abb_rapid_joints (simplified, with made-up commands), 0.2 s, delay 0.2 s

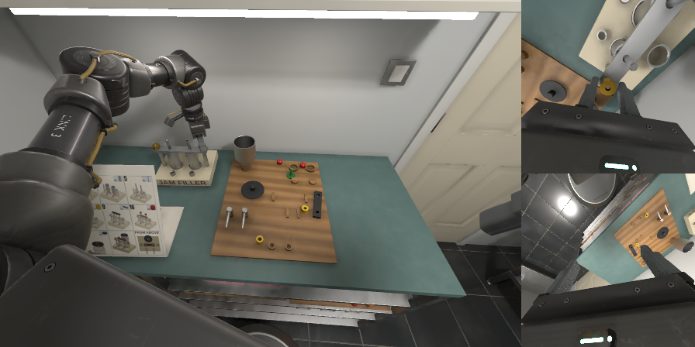R joints 151 41 -79 138 -69 59 -138, 266 -183 488, 11 16 -98, 20 96 18, 110. L joints 102 38 -121 58 -75 20 62, 618 467 158, 0 0 -100, 74 67 0, 35. Torso joints 808. Base. Head 21 46. Camera 125 29 645, 64 25 -72, 36 -93 0
T_ROB_R: MoveAbsJ [151.4,41.0,-78.9,138.2,-68.6,59.0,-138.2], v10, fine, tool0;
T_ROB_R: g_MoveTo 110.0;
T_ROB_L: MoveAbsJ [102.1,37.8,-120.6,57.6,-75.5,20.3,61.6], v10, fine, tool0;
T_ROB_L: g_MoveTo 35.0;
Set_torso [808.2];
Set_base [0.0,0.0,0.0];
Set_head [21.2,46.3];

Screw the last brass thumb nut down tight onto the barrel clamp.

T_ROB_R: MoveAbsJ [151.3,41.0,-78.9,138.3,-68.5,59.0,-138.1], v10, fine, tool0;
T_ROB_L: MoveAbsJ [101.9,37.5,-120.9,57.0,-75.7,20.5,110.5], v20, fine, tool0;
Set_head [21.1,46.3];
